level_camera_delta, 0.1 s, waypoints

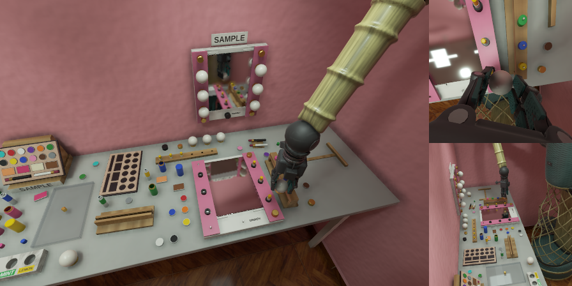R 236 597 381, 1 100 0, 97 -1 -25, 44. Camera 1541, 0 72 70, 100 0 0

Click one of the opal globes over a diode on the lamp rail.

R471509498500510501491
